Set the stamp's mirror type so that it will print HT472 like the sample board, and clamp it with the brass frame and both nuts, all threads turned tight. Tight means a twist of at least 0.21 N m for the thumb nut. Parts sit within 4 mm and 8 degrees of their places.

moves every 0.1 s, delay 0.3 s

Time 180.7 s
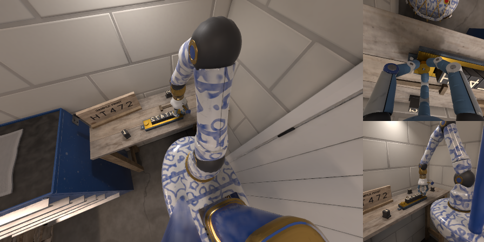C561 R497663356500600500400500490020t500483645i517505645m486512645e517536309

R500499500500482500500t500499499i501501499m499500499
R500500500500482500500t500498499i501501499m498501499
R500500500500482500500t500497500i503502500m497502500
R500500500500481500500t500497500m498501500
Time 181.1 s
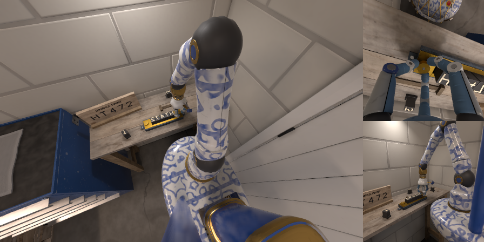C561 R497662356500600500402500478025t500481646i520505646m485514646e517536310

R501500500500481500500i502503501m497500501
R500500500500482500500t500498501i501504501m497499501
R500500500500489500500t500498501i500504501m496499501
Rt500498501i500503501
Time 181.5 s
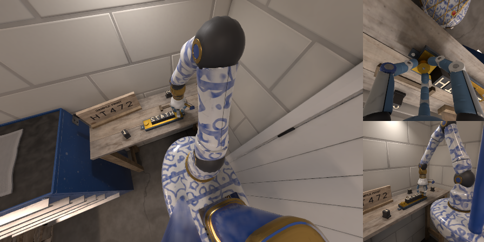C561 R497662356500600500412500453030t500478645i522507645m482515645e518536310

Ri500502500m498499500
Ri500502500
Rt500502500i497500500m502498500
Rt500508500i492496500m507496500
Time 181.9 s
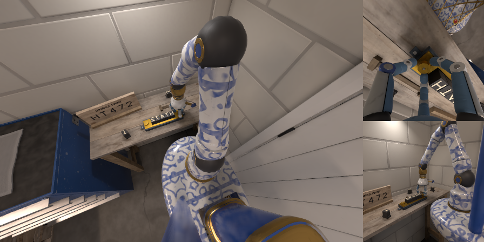C561 R497662356500600500421500439035t500475646i522511647m479514646e519536310

Rt500512500i490494500m510494500
Rt500504500i497498500m503498500
Rt500507496i490494494m510494494
Rt500517490i477487485m522487485
Rt500526484i468482475m532482475
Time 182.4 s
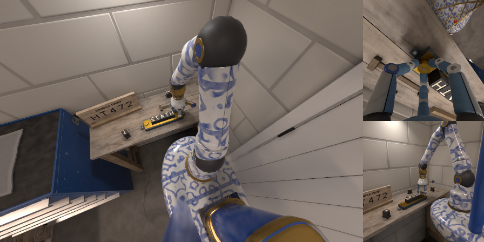C561 R497662356500600500421500439024t500481647i517510647m482510647e519536310

Rm531483477
Rt500524485
Rm530484478
Rt500523486
R500498499500503500500
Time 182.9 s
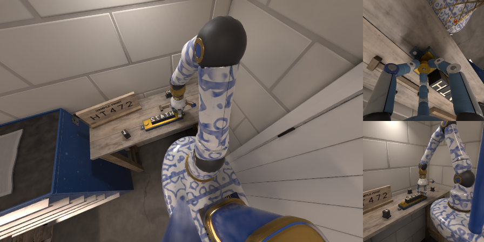C561 R497663356500600500421500439020t500483645i516509646m484509645e519536310

R500498499500506500500
R500499499500507500500
R500499499500508500500
R501498499500508500500
R501498499500508500500
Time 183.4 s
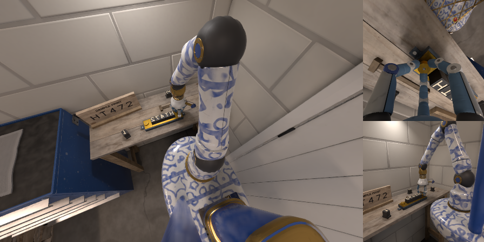C561 R497663356500600500418500443020t500483645i517509646m485509645e519536310

R500499499500508500500
R500499499500508500500i467485476m528481478
R500498499500507500500
R500498499500507500500
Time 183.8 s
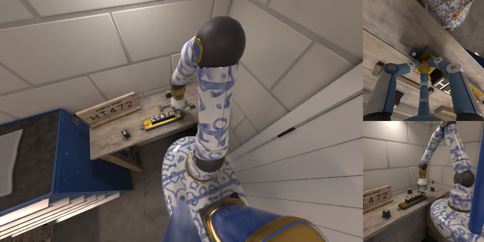C561 R497663356500600500412500452020t500483645i517507646m486511645e519536310

R500499499500508500500i466487476m527479478
R500498499500508500500t500521488i469490480m524480481
R500498500500507500500t500516492i475495486m518482487
R500499500500507500500t500517491i473495485m519481485
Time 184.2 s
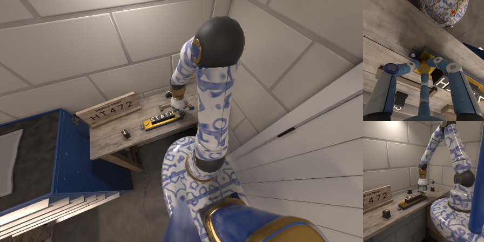C561 R497663356500600500408500462020t500483645i517506645m486512645e518536310

R500499500500508500500t500520489i470493482m522479482
R500499500500508500500t500522487i467492478m525477478
R500499500500508500500t501523486i466492477m526475477
R500498500500508500500i465493477m525474477
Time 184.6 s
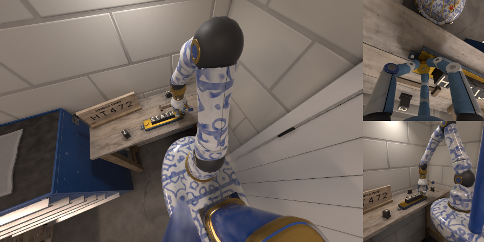C561 R497663356500600500404500472020t500483645i517505645m486512646e518536310

R500498500500508500500
R500498501500507500500t501522487i465495478m524472477
R499498501500507500500
R499498501500508500500t501522487i464497477m523471476
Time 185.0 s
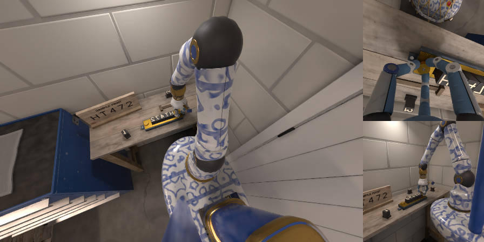C561 R497663356500600500402500482019t500483645i517504645m487513645e517536310

R500498501500507500500
Rt501522487i464499478m523469476
R500498501500503500500
R499498501500504500500t501522487i463500477m522468476
